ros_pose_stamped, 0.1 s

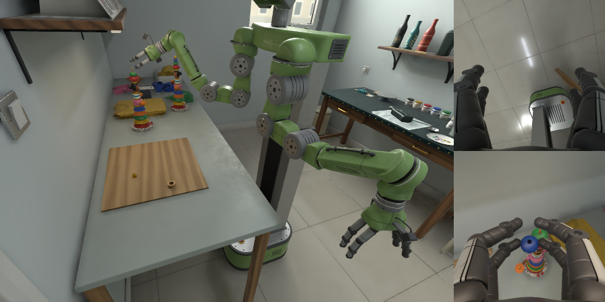R 580 -460 398, 82 -29 -49, -33 -94 -1, 15, tips 18 -17 145, 18 15 145, -18 21 146, -18 -21 146. L 29 659 124, -2 19 -98, 93 -36 -9, 126, tips 18 74 147, 18 -74 147, -18 -74 147, -18 74 147. Base. Camera 556 833 664, -31 -77 -56, -94 35 4
right_pose: {position: {x: 0.5804, y: -0.4605, z: 0.3976}, orientation: {x: 0.850, y: -0.147, z: 0.499, w: 0.083}}
right_gripper: {position: 0.0154}
right_thumb: {thumb_x: 0.0184, thumb_y: -0.0166, thumb_z: 0.1449}
right_index: {index_x: 0.0184, index_y: 0.0148, index_z: 0.1446}
right_middle: {middle_x: -0.0184, middle_y: 0.0208, middle_z: 0.1464}
right_ring: {ring_x: -0.0184, ring_y: -0.0212, ring_z: 0.1464}
left_pose: {position: {x: 0.0291, y: 0.6591, z: 0.1239}, orientation: {x: -0.822, y: -0.562, z: -0.043, w: 0.084}}
left_gripper: {position: 0.1261}
left_thumb: {thumb_x: 0.0184, thumb_y: 0.0740, thumb_z: 0.1466}
left_index: {index_x: 0.0184, index_y: -0.0741, index_z: 0.1465}
left_middle: {middle_x: -0.0184, middle_y: -0.0741, middle_z: 0.1465}
left_ring: {ring_x: -0.0184, ring_y: 0.0741, ring_z: 0.1465}
base: {forward: 0.0000, left: 0.0000, turn_left: 0.000}

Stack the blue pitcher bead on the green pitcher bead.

right_pose: {position: {x: 0.5732, y: -0.4797, z: 0.4110}, orientation: {x: 0.849, y: -0.148, z: 0.500, w: 0.085}}
right_gripper: {position: 0.0155}
right_index: {index_x: 0.0184, index_y: 0.0147, index_z: 0.1447}
right_middle: {middle_x: -0.0184, middle_y: 0.0152, middle_z: 0.1447}
right_ring: {ring_x: -0.0184, ring_y: -0.0155, ring_z: 0.1447}
left_pose: {position: {x: 0.0291, y: 0.6590, z: 0.1241}, orientation: {x: -0.822, y: -0.562, z: -0.043, w: 0.085}}
